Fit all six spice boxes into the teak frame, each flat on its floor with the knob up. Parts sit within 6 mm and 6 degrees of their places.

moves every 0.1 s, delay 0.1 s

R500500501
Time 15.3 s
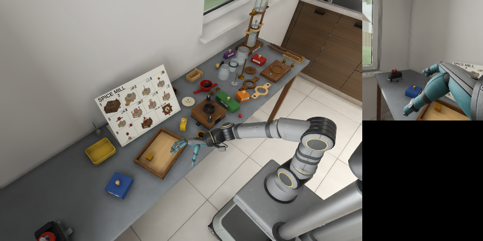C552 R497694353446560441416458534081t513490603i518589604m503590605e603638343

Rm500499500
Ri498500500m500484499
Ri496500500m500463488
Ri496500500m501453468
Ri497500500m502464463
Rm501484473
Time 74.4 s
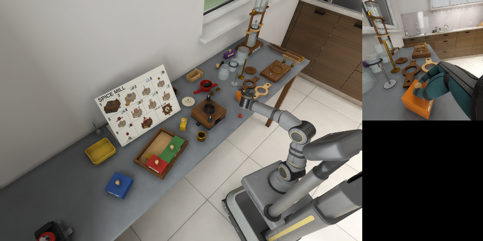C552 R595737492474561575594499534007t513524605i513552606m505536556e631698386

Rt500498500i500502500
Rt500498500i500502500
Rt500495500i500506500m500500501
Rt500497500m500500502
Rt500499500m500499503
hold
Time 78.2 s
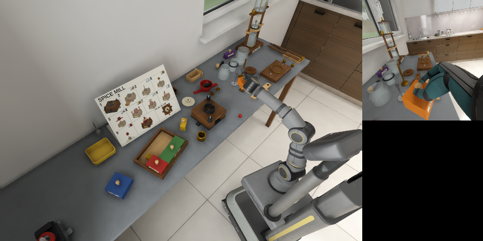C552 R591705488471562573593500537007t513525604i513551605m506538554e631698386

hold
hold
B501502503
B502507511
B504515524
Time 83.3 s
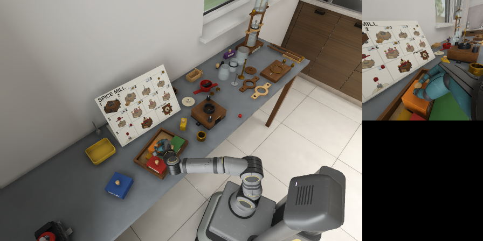C552 R464732392429560536544498590007t513525604i513551605m506538554e564697341

R501502498
R501504495
R502505494
R502506494
R501506497
R501506498t501505499i501495498
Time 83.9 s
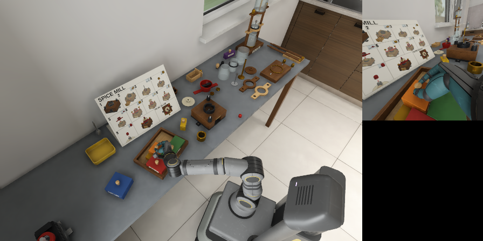C552 R464734390429560536544498590007t513525604i513551605m506538554e565697341

R500505500t500502500i500498500
Rt500499500i500501500
Rt500499500i500501500
Rt500498500i500502500
Rt500497500i500502500
Rt500496500i500504500
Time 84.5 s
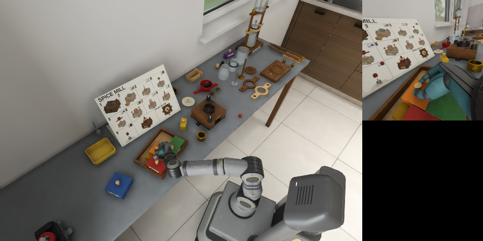C552 R464735390429560536544498590009t513523604i513553606m506538554e565697341

Rt500498500i500505500m500500502
hold
Rm500499506
Rm500499506
Rm499499505
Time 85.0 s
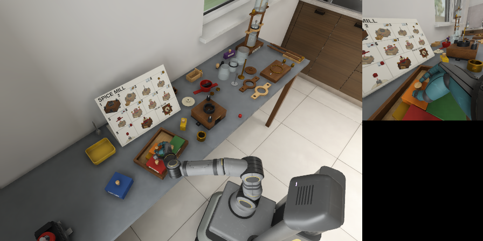C552 R464735390429560536544498590015t512521604i513558606m506537557e565697341

hold
Rm500500502
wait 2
R501489501t500497500i500502499
R504478504500501500500
R512473511500507500500
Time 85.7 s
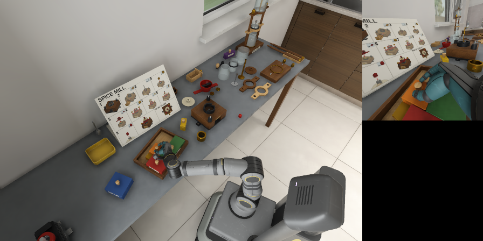C552 R464735390429560536544498590015t512520604i513559606m506537562e565697341

R521475519500514500500
R531482528499520500500
R538489534499524500500
R543495538499526500500
R545500540499527500500
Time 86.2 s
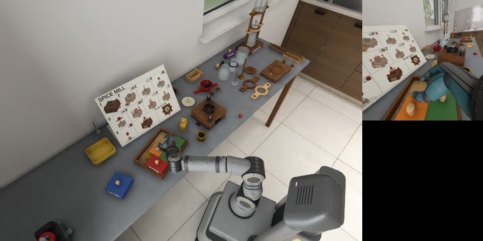C552 R473727397435560547558499581018t512518604i513561605m506537562e566696341

R545503540499528500500
R545504541499528500500
R544505540499528500500
R543505540499527499500
R537506534499523499500
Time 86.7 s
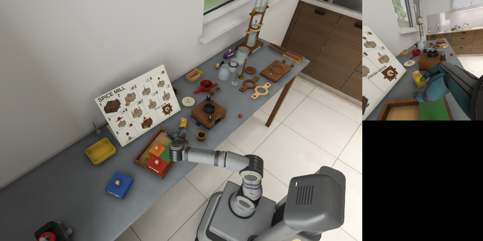C552 R492728414458561567585500553018t512518604i513561605m506537562e564697344

R530504528500519500500
R520503518500512500500
R511501511500507500500
R505501506
hold
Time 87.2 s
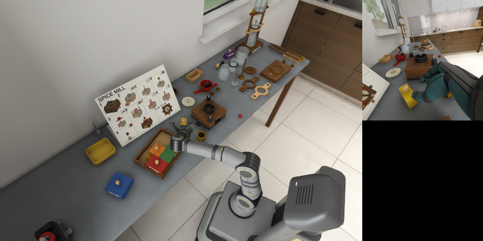C552 R502729422472562574594500535018t512518604i513561605m506537562e563698346

R501500502500501500500
hold
hold
R500500500
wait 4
R500501500
hold
